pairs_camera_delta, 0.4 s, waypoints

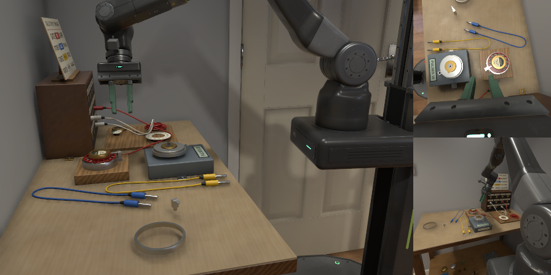R -223 -76 943, 8 99 -12, -98 6 -18, 30. Base. Camera 363, -1 -95 -30

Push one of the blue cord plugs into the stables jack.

position x=+11 y=+42 z=-79 rotation rx=-0.3 ry=-24.9 rz=-8.0 | base forward=+0 left=+0 turn_left=+0.0
